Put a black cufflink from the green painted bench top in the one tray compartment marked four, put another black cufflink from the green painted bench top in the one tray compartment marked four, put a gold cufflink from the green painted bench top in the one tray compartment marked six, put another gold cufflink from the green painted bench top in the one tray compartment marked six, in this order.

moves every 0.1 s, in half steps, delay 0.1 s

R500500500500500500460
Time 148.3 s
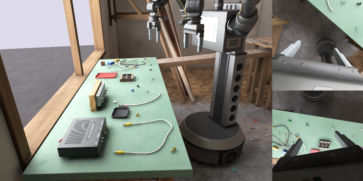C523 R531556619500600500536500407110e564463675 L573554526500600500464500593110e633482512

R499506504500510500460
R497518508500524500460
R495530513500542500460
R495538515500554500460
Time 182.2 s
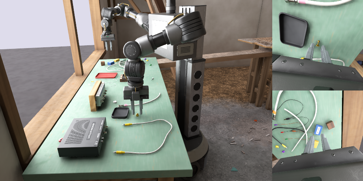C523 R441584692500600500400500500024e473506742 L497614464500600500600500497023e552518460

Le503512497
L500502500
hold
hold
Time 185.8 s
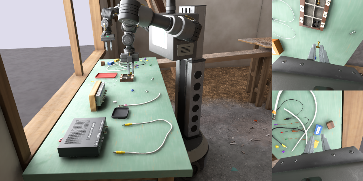C523 R441584692500600500400500500024e473506742 L489599574500600500600500498012e494504515

L491508611
L493508599
L494506578
L496504554
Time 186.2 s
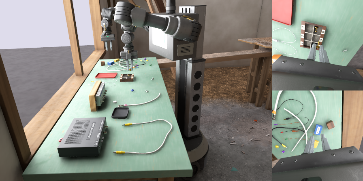C523 R441584692500600500400500500024e473506742 L487600595500600500600500498012e487506537

L496504535
L498502516
hold
hold
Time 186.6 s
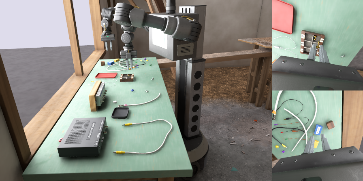C523 R441584692500600500400500500024e473506742 L486601601500600500600500498012e485507545

hold
hold
L500520500e498504506
L500540500e494522511
L500548500
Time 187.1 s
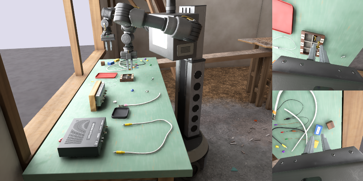C523 R441584692500600500400500500024e473506742 L486603601500600501600500498012e485508545

L500540500
L500526500
L502514501
L502506501
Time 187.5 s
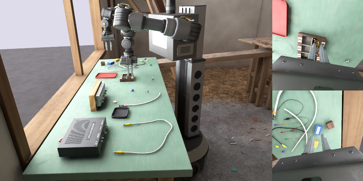C523 R441584692500600500400500500024e473506742 L486610601500600501600500498012e484513546

hold
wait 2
L501500498500500500515
L501500498500500500511
hold
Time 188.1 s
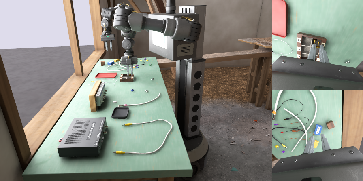C523 R441584692500600500400500500024e473506742 L486611601500600501600500498012e484514546

hold
hold
hold
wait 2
L500480500500500500536
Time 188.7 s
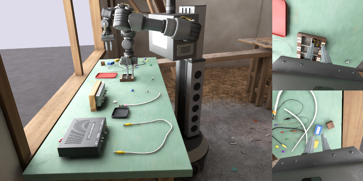C523 R441584692500600500400500500024e473506742 L486611601500600501600500498023e484514546

L501456498
L505432487
L511424474
L518424455
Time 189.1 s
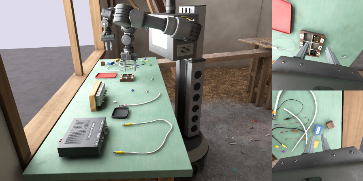C523 R441584692500600500400500500024e473506742 L487601600500600501600500498059e485509544

L522434444
L522446442
L520454450498500499500
L515466463
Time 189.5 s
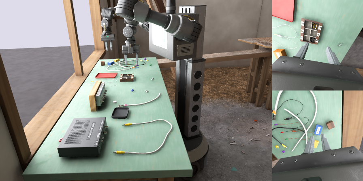C523 R441584692500600500400500500024e473507742 L491589589500600501600500498059e490498533

L511478476
L507490487
hold
hold
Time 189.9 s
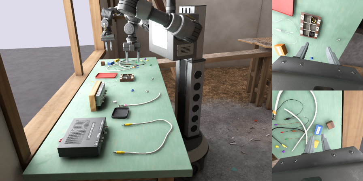C523 R441584692500600500400500500024e473506742 L493585585500600500600500498059e494494527

hold
hold
hold
hold
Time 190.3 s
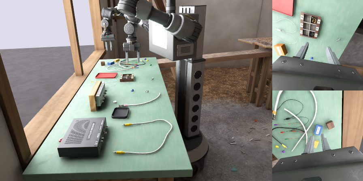C523 R441584692500600500400500500024e473506742 L493585585500600500600500498059e494494527

hold
hold
hold
hold
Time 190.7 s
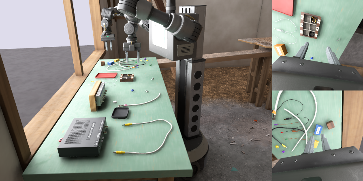C523 R441584692500600500400500500024e473506742 L493585585500600500600500498059e494494527

done
